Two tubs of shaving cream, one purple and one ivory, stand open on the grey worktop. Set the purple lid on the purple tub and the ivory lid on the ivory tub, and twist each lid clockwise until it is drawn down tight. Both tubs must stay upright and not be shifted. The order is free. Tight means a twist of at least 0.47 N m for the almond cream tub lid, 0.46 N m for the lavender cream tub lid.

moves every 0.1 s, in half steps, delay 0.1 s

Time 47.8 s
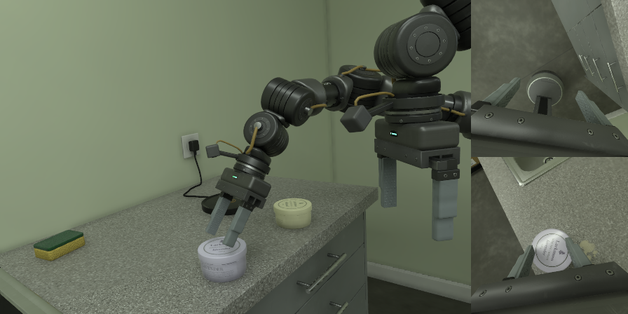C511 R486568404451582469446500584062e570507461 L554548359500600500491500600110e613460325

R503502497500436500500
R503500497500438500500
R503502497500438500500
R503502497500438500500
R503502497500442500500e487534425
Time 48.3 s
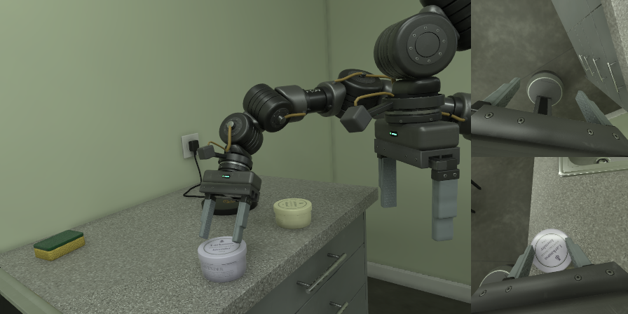C511 R486568404475582448409500542062e569510457 L554548359500600500491500600110e613460325

R503500497500458500500
R504500499500476500500
R502500500500490500500
R502500500
hold
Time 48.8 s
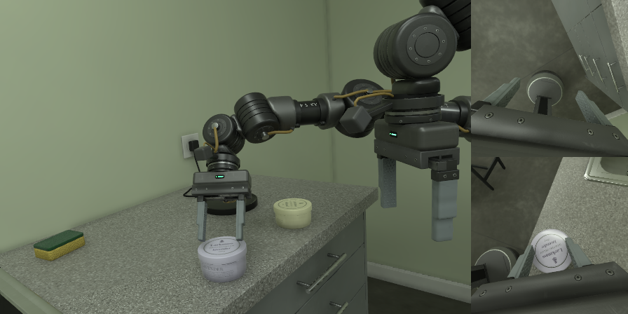C511 R487568404490582443401500517062e567517445 L554548359500600500491500600110e613460325

hold
hold
R500506500
R500514500
R498522500
R498524499
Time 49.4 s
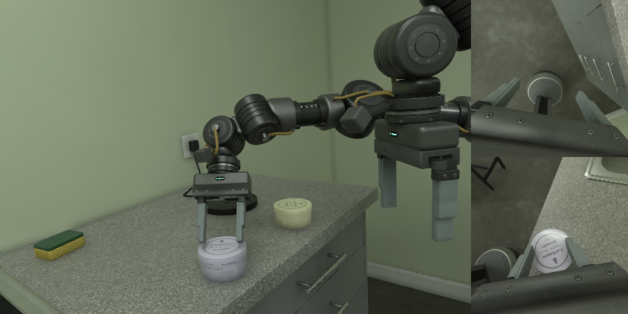C511 R487570404490582443401500517062e567517445 L554548359500600500491500600110e613460325

R498524499500502500500
R496530499500504500500
R493536498501510498500
R493542498501520498500
R491546498503530497500
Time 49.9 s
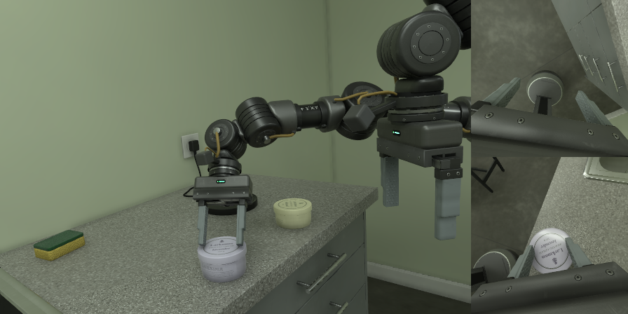C511 R486571404488581442402500520062e567518446 L555547359500600500491500600110e613460325

R491548498503532497500
R491552498503534497500
R491554498505534497500
R491556498505534497500
R489558499505534495500
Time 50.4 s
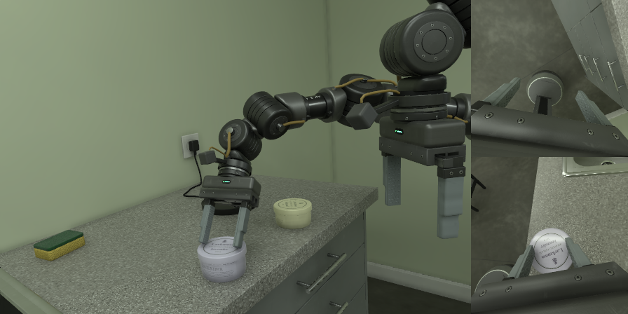C511 R486571404472580446411500546062e568513457 L555547359499600500491500600110e613460325

R489560499505536495500
R491560498507536494500
R492560500505534495500
R491560498504534493500
R491560498504534493500
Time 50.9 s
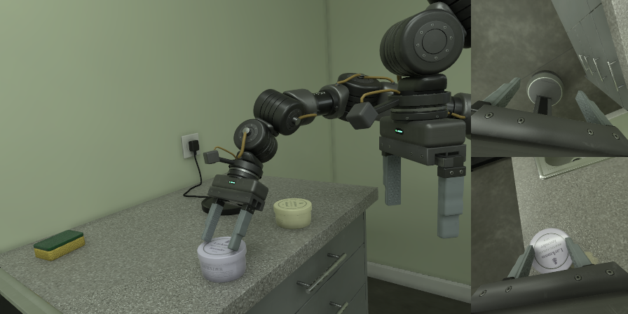C511 R485571404457579457429500570062e569512464 L555547359499600500491500600110e613460325

R491560498506532492500
R491562498504524493500
hold
hold
hold
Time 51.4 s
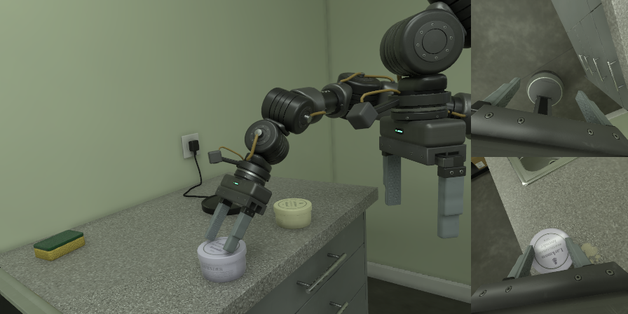C511 R485571404448579467446500584062e569512463 L556547359499600500491500600110e613460325

R491562498504508491500
R491564498504516491500
R491566498504524491500
R491568498504528491500
R491570498504528491500
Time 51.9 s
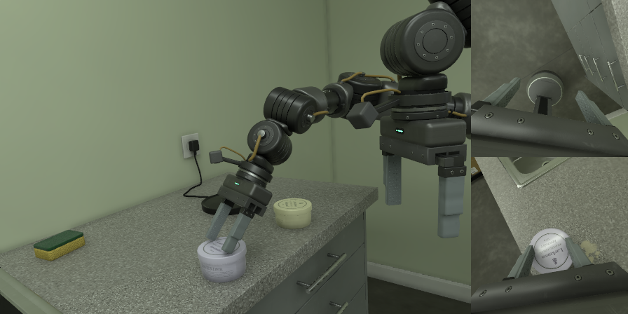C511 R485571405445579472455500589062e569511462 L556547359499600500491500600110e613460325

R489570499501528489500
R491572498501530489500
R491572498501530489500
R491572498501526489500
R492572500501520487500
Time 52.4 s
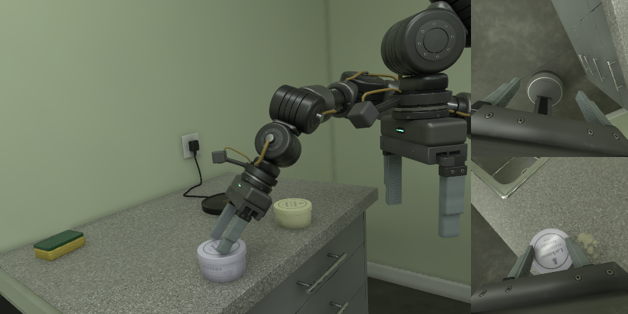C511 R485571405439579487479500598062e569511456 L556547359499600500491500600110e613460325

R492572500501512487500
hold
hold
R492572502501504487500
R492572502501508487500
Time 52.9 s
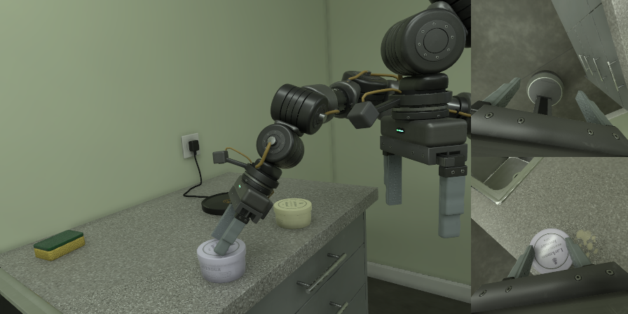C511 R485571405439579492488500599062e568511453 L556547359499600500491500600110e613460325

R492574502501512487500
R493574504499516488500
R493574504499516488500
R493574504501514487500
hold
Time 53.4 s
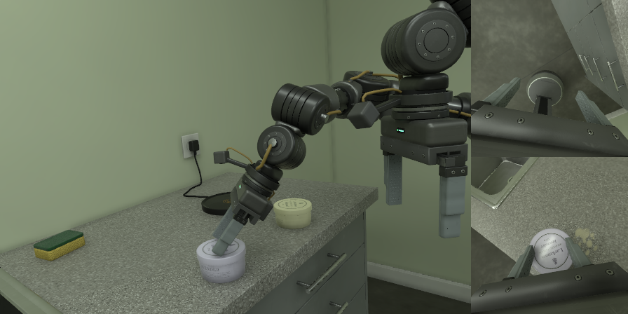C511 R484571405438578498497500600062e568511449 L556547358499600500491500600110e613460325

R495574503499506486500
hold
hold
R499558502499500488500
R502540501
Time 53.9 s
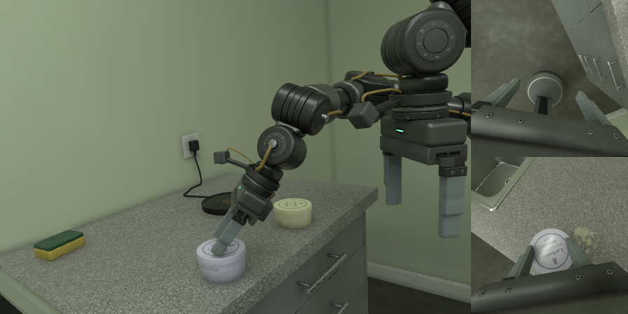C511 R484571405438578500500500600062e568511448 L556547359499600500491500600110e613460325

R506524500499498488500
R508506500
R508482500500500492500
R506458500499502494540
R508434500500500498540
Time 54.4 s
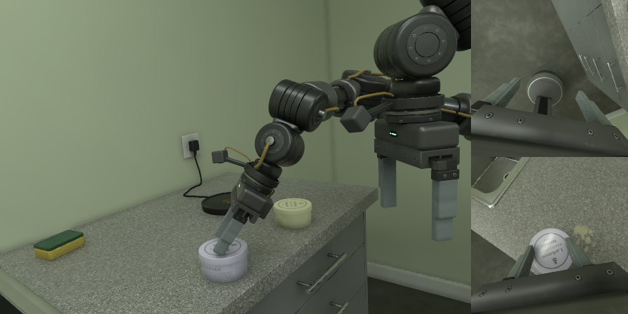C511 R485570405442581499499500600062e569509448 L554548359500600500491500600110e613460325

R515428502500500498540
R527430508500500500540
R538438513500500500529
R547446515e525444535
R551450516e533434533
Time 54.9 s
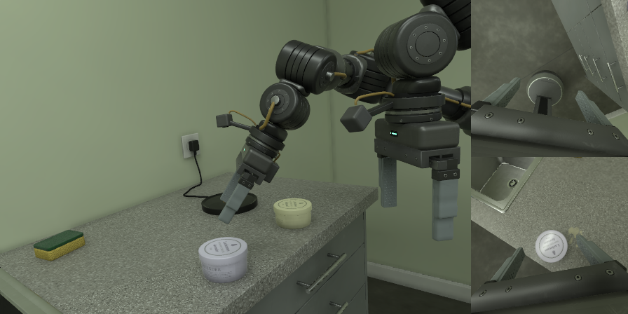C511 R491553406442582499499501600109e572499450 L554548359500600500491500600110e613460325

R546462511e531442525
R533474508e525458516
R517488504
hold
hold
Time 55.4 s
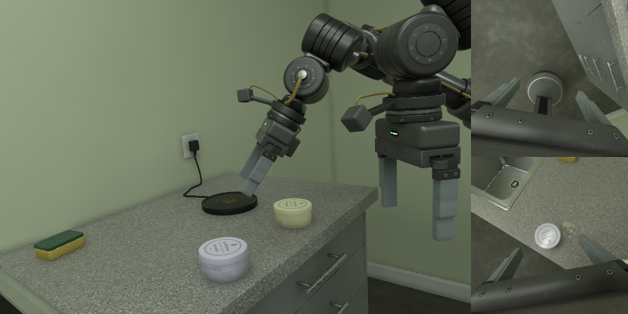C511 R500544409442582499499501600110e579486456 L554548359500600500491500600110e613460325

hold
hold
hold
hold
hold
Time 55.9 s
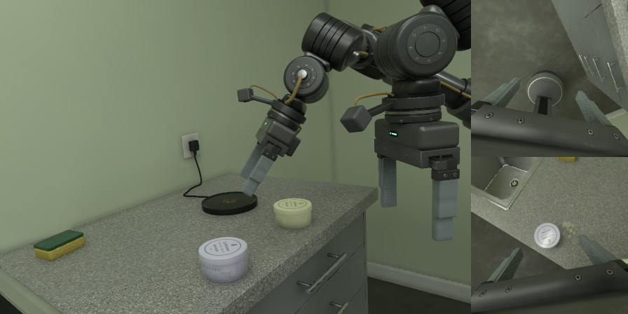C511 R500544409442582499499501600110e579486456 L554548359500600500491500600110e613460325

hold
hold
hold
hold
hold
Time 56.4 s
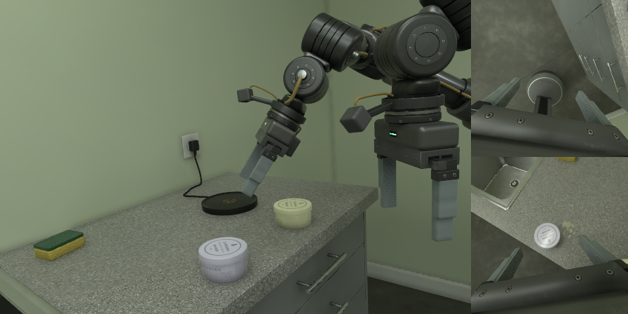C511 R500544409442582499499501600110e579486456 L554548359500600500491500600110e613460325

done
